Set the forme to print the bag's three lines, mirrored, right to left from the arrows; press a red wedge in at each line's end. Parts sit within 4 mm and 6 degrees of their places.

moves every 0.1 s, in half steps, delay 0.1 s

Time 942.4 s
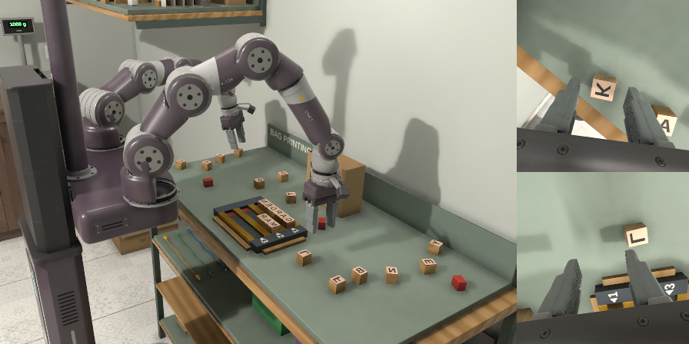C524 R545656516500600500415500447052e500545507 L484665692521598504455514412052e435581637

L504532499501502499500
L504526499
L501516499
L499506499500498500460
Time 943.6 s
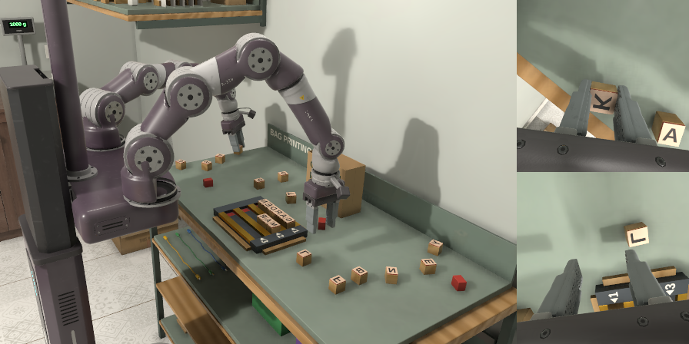C524 R545656516500600500415500447052e500546507 L484667692522597505453515413029e435582637

L502444415513556510500
L511466385514570511500
L514482377516580512500
L515490381516584512500
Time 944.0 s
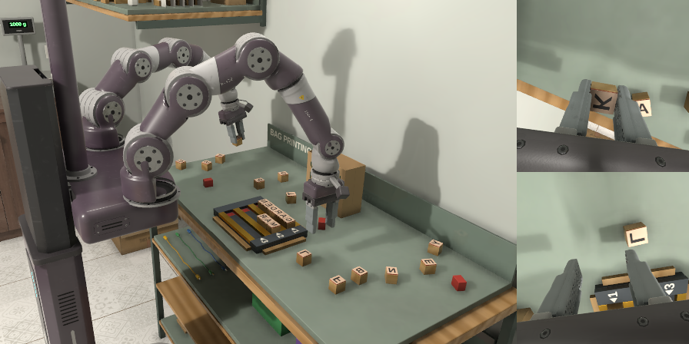C524 R545656516500600500415500447052e500546507 L484655677518598506423518439029e435564627

L514492388514586514500
L513494395512584514500
L511496399512584514500
L511498402510586515500
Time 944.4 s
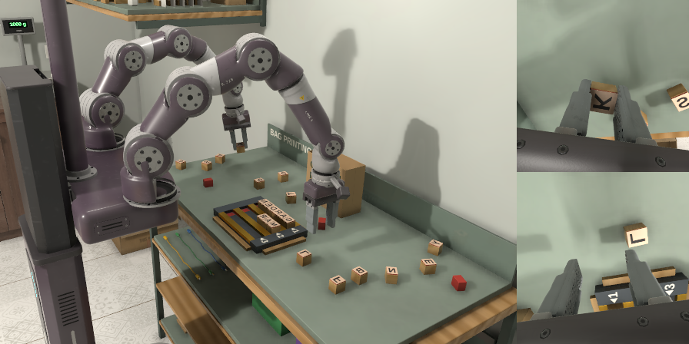C524 R545656516500600500415500447052e500546507 L487654653513599508401513498029e438554613

L513498404510586515500
L513500406507584515500
L511500408507584515500
L513500406506586517500
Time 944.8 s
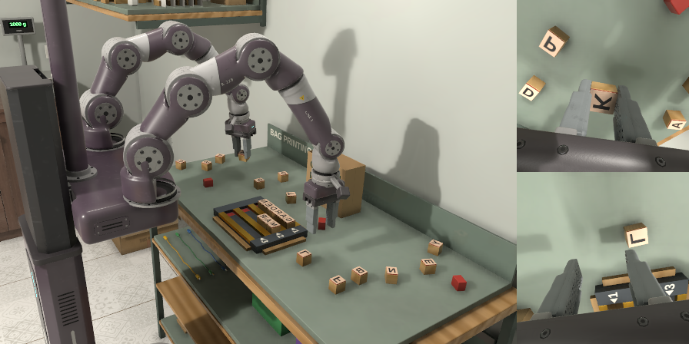C524 R545656516500600500415500447052e500546507 L490654633507599510418500557029e441550602

L511500408504584515500
L511500408502584516500
L511500405502584516500
L513500401503584517500
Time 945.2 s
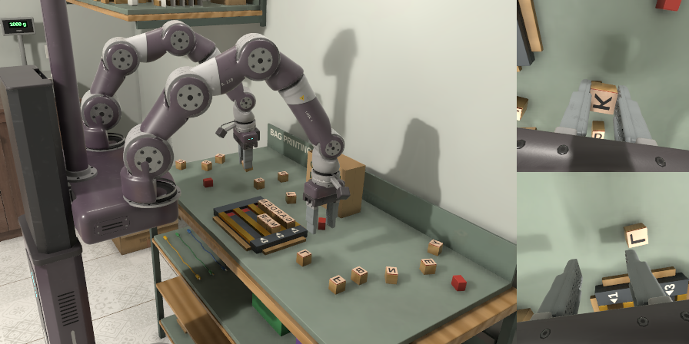C524 R545656516500600500415500447052e500546507 L493654613502599511468490594029e445549591

L514500399500584517500
L515502395499584518500
L515502389497584517500
L517502382496580518500
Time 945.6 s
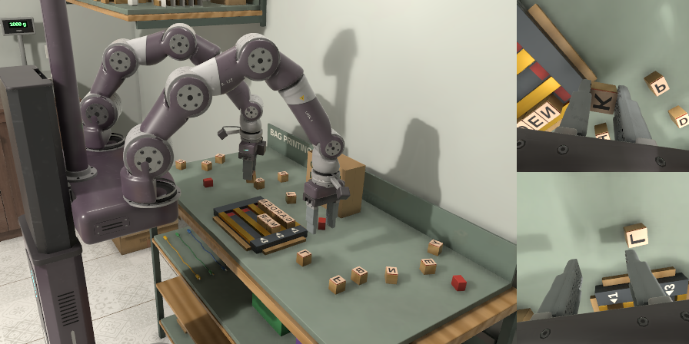C524 R545656516500600500415500447052e500546507 L497654591496599514532488594029e449550579

L516506377495574517500
L515514389495562514500
L511528414496546510500
L506538448497528506500
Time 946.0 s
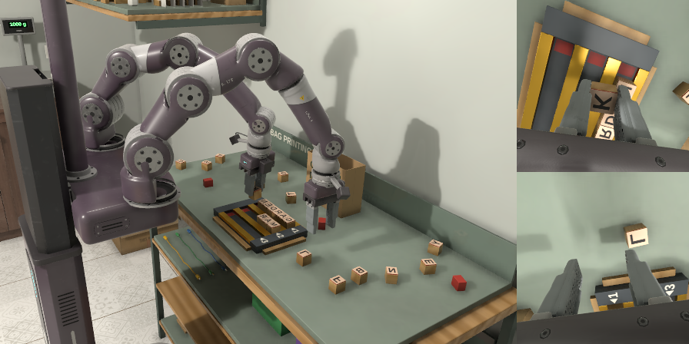C524 R545656516500600500415500447052e500546507 L501656566491598515577497563029e454555565

L502540477
L499530496
L496514501
hold
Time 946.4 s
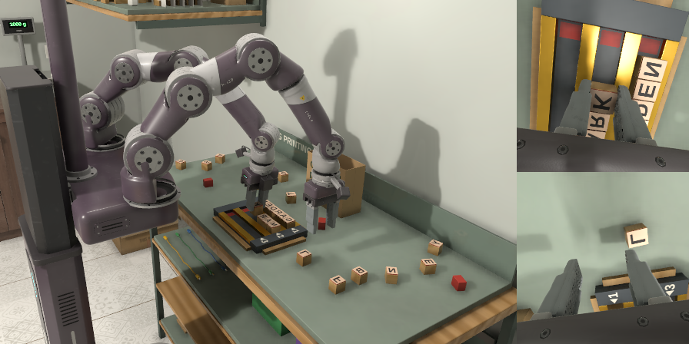C524 R545656516500600500415500447052e500546507 L502664559490598515585500553029e457562560

hold
hold
L503502494
L507506490501498499500
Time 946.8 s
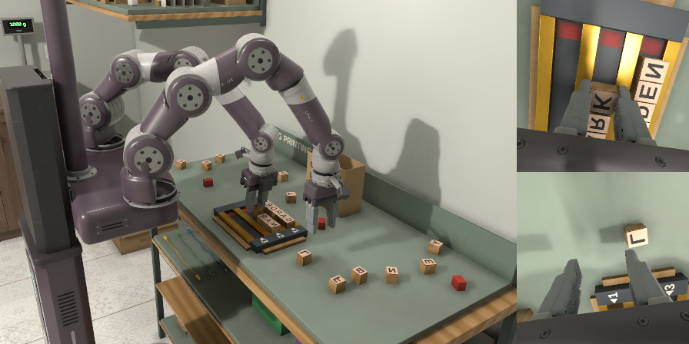C524 R545656516500600500415500447052e500546507 L502664559491598515585500553029e457562560

L504508493
L501510496
L500514497
L500514497
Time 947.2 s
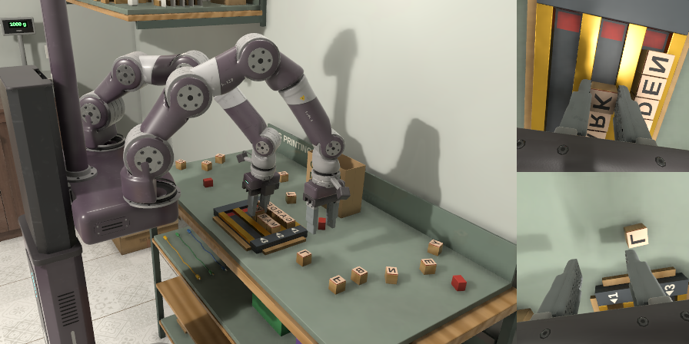C524 R545656516500600500415500447052e500546507 L503667557491598516584499554029e458564559

L500510497
L500508497
hold
hold
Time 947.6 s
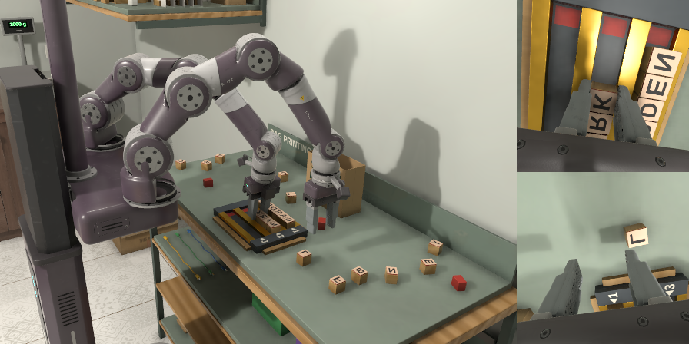C524 R545656516500600500415500447052e500546507 L504669556491598516584499554029e459566559

L499502499500500500510
L499502499500500500507
L500496500
L497480500
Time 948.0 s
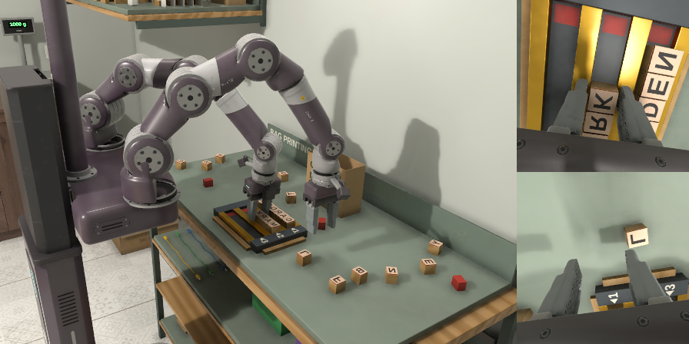C524 R545656516500600500415500447052e500546507 L504669556491598516584499554036e459567558

L496464504
L488452519499498499500
L477452541499496499500
L463464573499494499500
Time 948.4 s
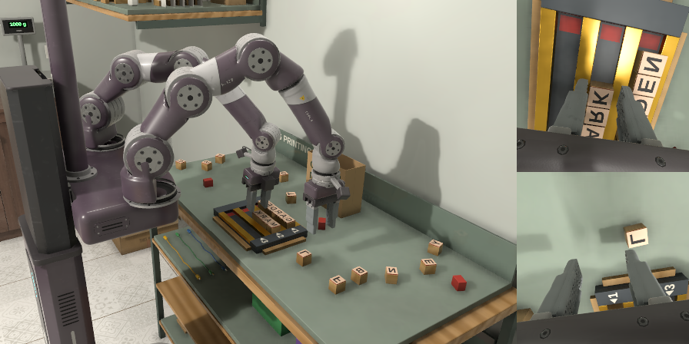C524 R545656516500600500415500447052e500546507 L503662559491598515584499555036e457562560

L451480600497492497516
L444488613497490497500
L442492614497488497500
L442494614496488496500
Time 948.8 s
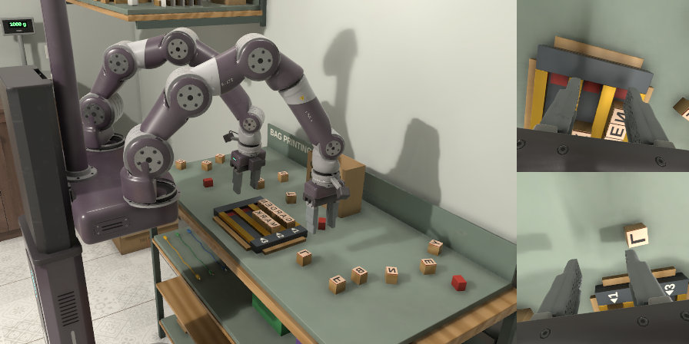C524 R545656516500600500415500447052e500546507 L493658580493599512580499560052e450551572

L441494615496486496500
L441496615496486496500
L441496615496486496500
L442496614496486496500
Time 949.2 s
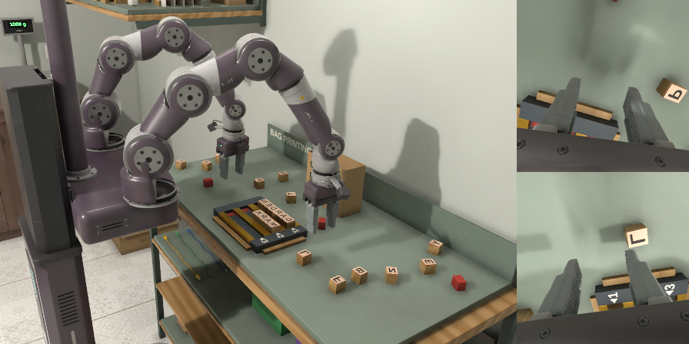C524 R545656516500600500415500447052e500546507 L480657604495600507574499568052e443546587

L441496615497484497500
L442496617497486497500
L444496615497488497500
L444498615497488497500
